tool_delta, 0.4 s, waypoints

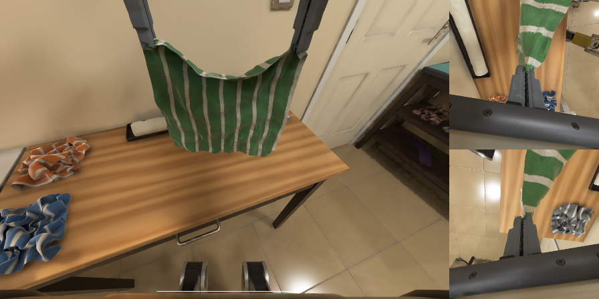R 125 84 301, 0 100 -1, -65 1 76, 2. L -123 80 300, 0 100 -1, 0 -1 -100, 2. Base. Head 0 50. Camera 1252, 0 76 65, 100 0 0

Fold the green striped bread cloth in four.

R501501500500500500498 L500500500500500498498 B500500623 E501499
